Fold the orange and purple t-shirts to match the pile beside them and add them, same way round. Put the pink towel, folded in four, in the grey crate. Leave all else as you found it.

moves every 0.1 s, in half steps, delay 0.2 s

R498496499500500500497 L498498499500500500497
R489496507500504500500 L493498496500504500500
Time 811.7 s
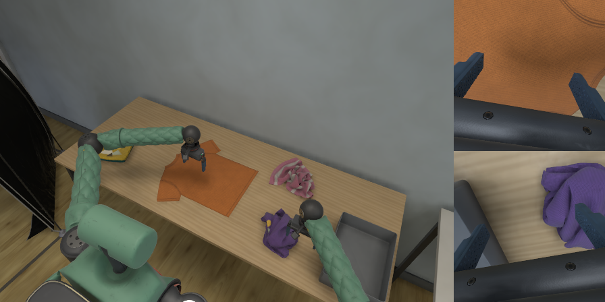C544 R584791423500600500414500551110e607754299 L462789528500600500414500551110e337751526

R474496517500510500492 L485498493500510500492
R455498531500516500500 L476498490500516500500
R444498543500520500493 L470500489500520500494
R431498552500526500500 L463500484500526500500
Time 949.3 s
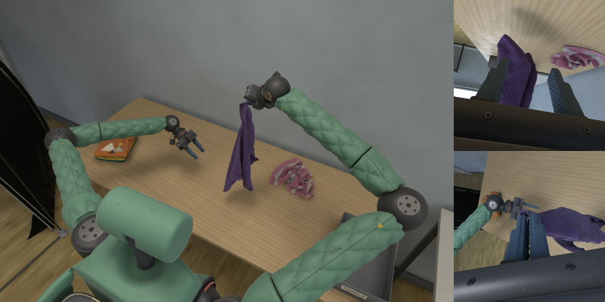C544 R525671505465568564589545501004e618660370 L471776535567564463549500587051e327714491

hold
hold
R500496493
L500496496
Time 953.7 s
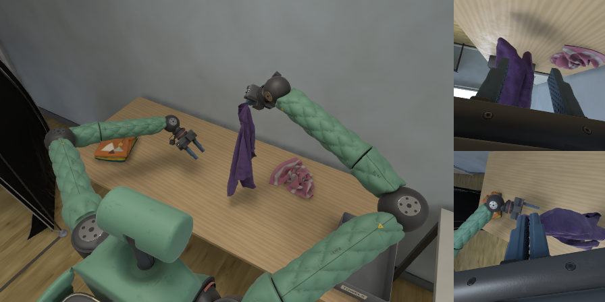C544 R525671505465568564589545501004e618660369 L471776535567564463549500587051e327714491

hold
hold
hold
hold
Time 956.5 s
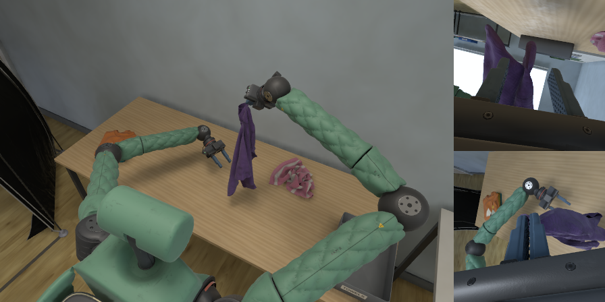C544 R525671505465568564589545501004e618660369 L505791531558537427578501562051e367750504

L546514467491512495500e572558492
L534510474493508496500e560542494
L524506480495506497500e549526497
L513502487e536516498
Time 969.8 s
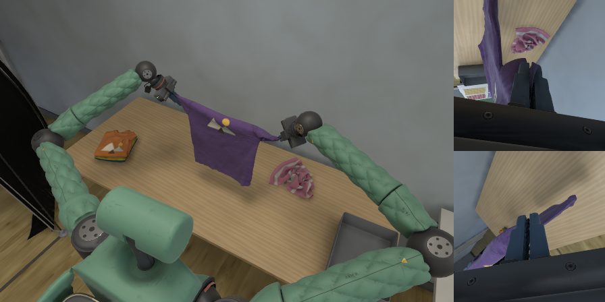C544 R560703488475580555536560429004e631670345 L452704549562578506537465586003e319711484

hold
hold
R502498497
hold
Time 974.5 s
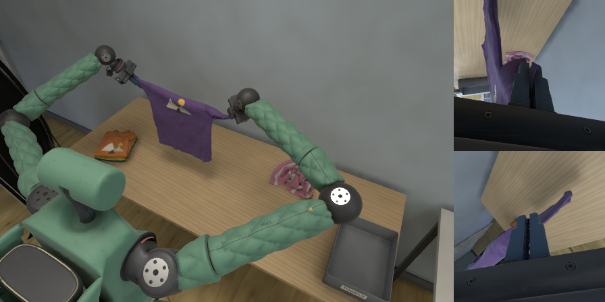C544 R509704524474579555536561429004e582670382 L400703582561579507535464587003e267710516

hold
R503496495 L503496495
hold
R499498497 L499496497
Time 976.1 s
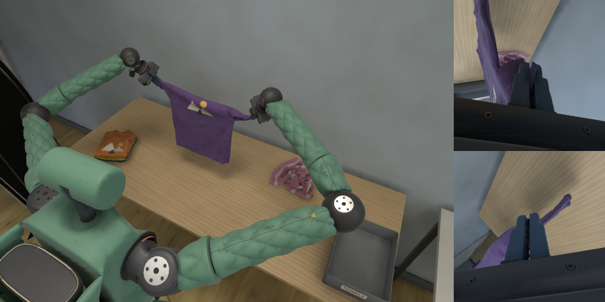C544 R536708528478582553535557426004e585675378 L427708587560579511537460584003e286709529

R568516527498506496500e496512533 L570514528509500501500
R563518531498506496500e494512541 L565516535509500501500
R560520536498506496500e492512549 L561518539508502502500
R554522542496506495500 L555522545509502501500
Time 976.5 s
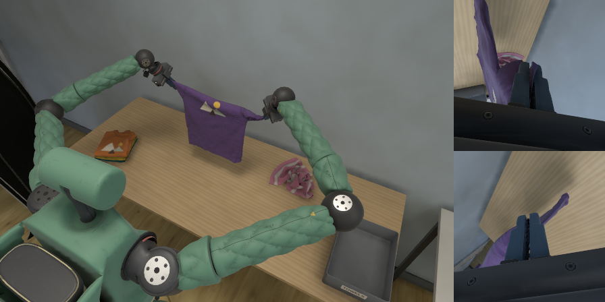C544 R550712534482584552534555423004e585678380 L442712593559580515539456581003e299709535

R547522550496506495500 L549522551511500502500
R540522557498506496500 L542522558511500502500
R536520559500506496500 L535520561511500502500
R535518561501506494500 L534520563511500502500e569508518
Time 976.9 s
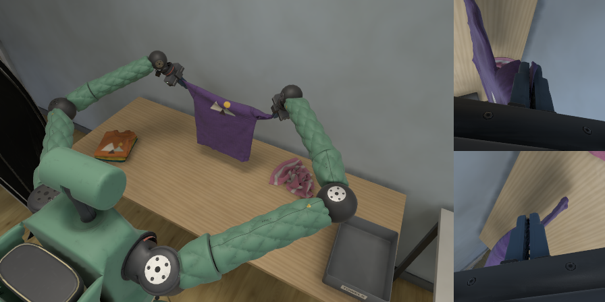C544 R562717544486586550532552420004e584679388 L454717604557580520540452578003e311710540

R534520563501506494500e472512581 L534518563512500500500e569504518
R535520561501506494500e472516581 L534518563513500501500e571506515
R535518561504506493500e471518578 L534520563513500501500e572510516
R535524561504506493500e469526582 L535524561511500502500
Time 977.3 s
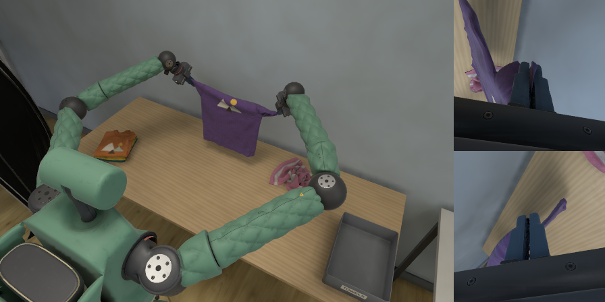C544 R569722558490586550530551419004e580681400 L462722618557579525541447574003e322711543

R534530560504508493500e467530581 L534530560511500502500
R531538556504508493500e467534581 L531536556512502503500
R523548540501508494500e471532567 L523546540511502502500
R510558515497508493500 L510558515509502501500
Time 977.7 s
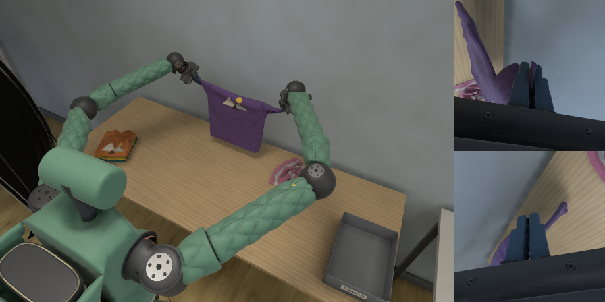C544 R577728571497585552529551419004e575683412 L470729631555577531543442569003e334712545

R497564493494508494500 L495566492506504501500
R487570478490506497500 L486568477504504500500
R484566469490506501500 L482566468504504500500
R481564463489504503500 L481564463503504502500e484538495
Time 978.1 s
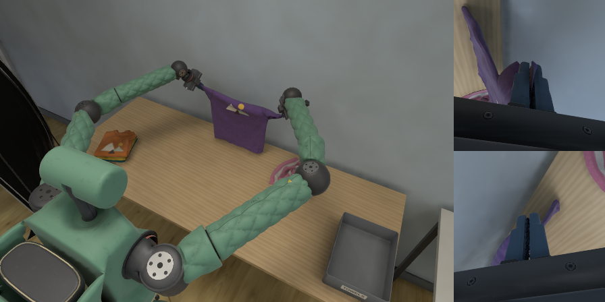C544 R579742574502587550526548416004e573686418 L471742634555576533546439565003e336717545

R483550466491504504500 L483550466e492528498
R491522480 L493522481e507516500
Le518514501
R501494498
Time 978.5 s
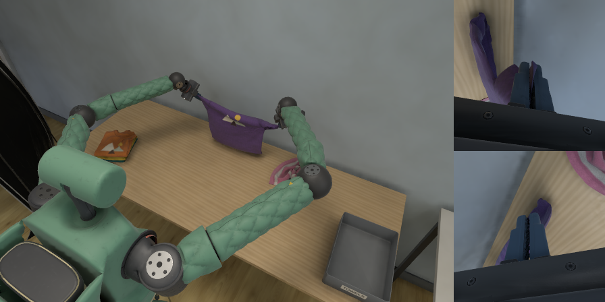C544 R575754568502590544523542412004e575689416 L468754628555576534547438563003e329723544

L499498497
hold
hold
R497494498 L497494498
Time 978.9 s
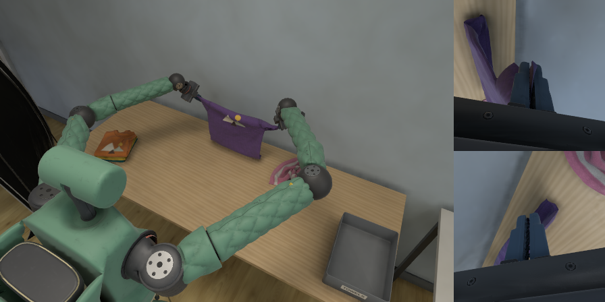C544 R575755568502590544523542412004e575689416 L468755628555576534547438563003e328724544

hold
hold
hold
hold
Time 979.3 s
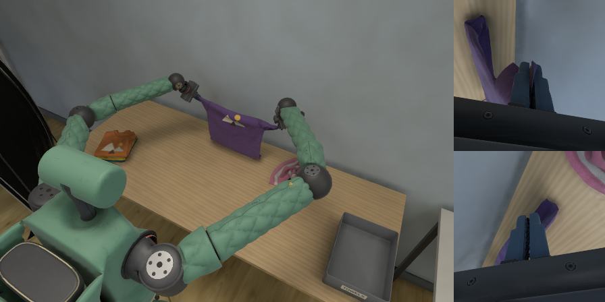C544 R575754568502590544523542412004e575689416 L467754628555576534547438563003e328724544

R487518476495502501500 L487518476502502501500
R476540455491502504500 L476540455503504502500
R470548445491502504500 L469550444e466524491
R470546445491504504500 L470546445503504499500
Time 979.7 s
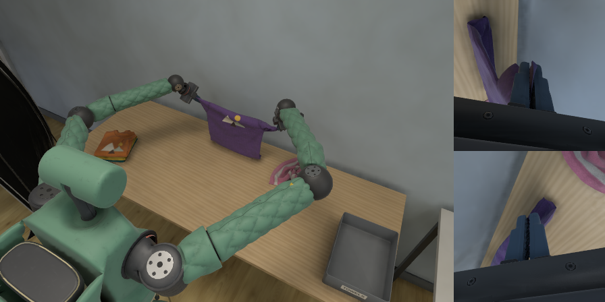C544 R573757566502591541522540411004e575689416 L466758625555577534548438562003e326725543

R470548445490504505500e503516499 L469546446502504501500
R472550446490504505500e504516498 L472550446502504501500
R472550446491502504500 L472550446502504501500
R472550446492502502500 L472550446503504502500
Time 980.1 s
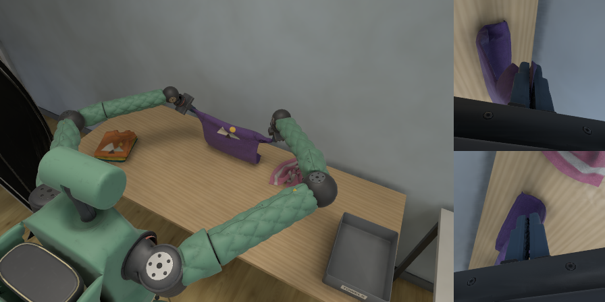C544 R567768554500594535518535408004e578691410 L459768614555576534550437560003e315729540

R470550445492504502500 L470548445503504502500
R470548445492504505500 L470550445502504501500
R472548446492502505500 L469546446502504501500
R472548446493502503500 L469546446501504503500
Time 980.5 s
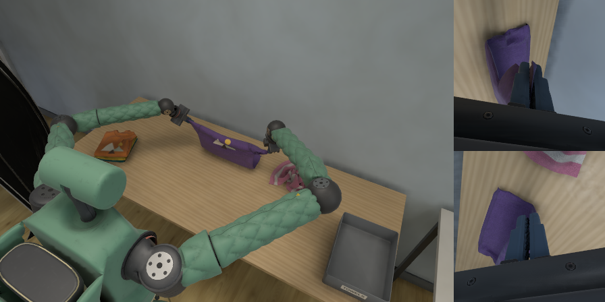C544 R561779544499596530515529406004e581693405 L453779603555576534552436557003e306733537

R471548443492504502500 L470548445501504503500e475514487
R471546443492504502500 L470548445503504502500
R470544445492504502500e502516501 L470544445503504502500
R470548442491502504500e503518499 L469548444503506502500
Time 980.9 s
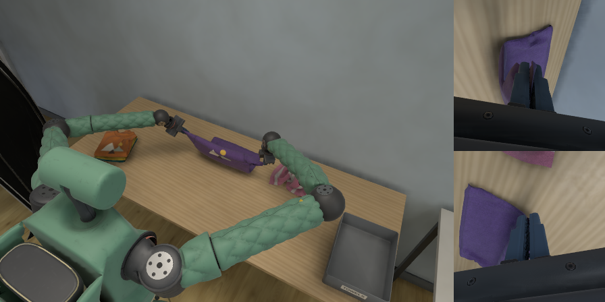C544 R555790532497597525513525404004e583696401 L447790593555576534554436555003e298736533

R472544446491502504500e503518499 L470544445
R471548443491504504500e502524504 L470546445504504500500
R471548443492506502500e501524505 L469548444504506500500
R471546443490504501500e500522507 L470544445504506500500
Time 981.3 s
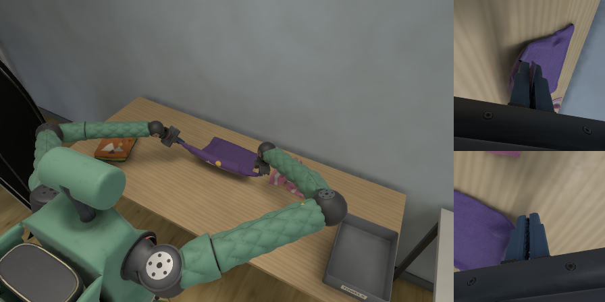C544 R548800521496598519510519402004e585698397 L440800581556576534556436552003e290739529

R470544442490504501500e501516503 L467544443506506501500
R471540440490504501500 L468542441507506500500
R469538439492504502500 L466538440505506499500
R468536436492504502500 L466534437505506499500
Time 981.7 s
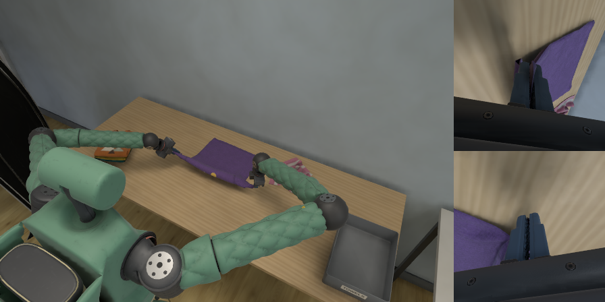C544 R542810510495599513507513401004e586700395 L434810570557575535559434546003e283742524

R469536435491504499500 L463532438506506501500
R468534436491504499500e502512501 L465528439504506500500
R472532441493504500500 L468522445504506500500
R477528449e504530493 L473518451504506500500
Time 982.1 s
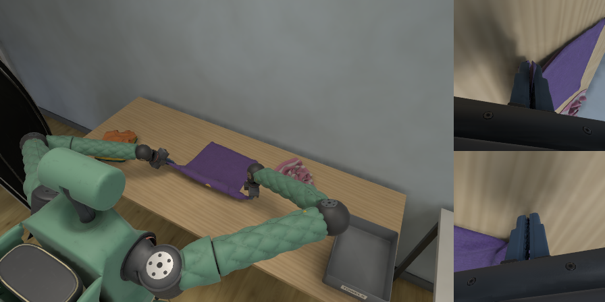C544 R536818497495600507504507400004e587703392 L426818557558573536561432541003e275745518

R483522462496502500500e506546490 L478512463
R486518468e505540491 L485508470
R493510481 L493502484500502500500
hold
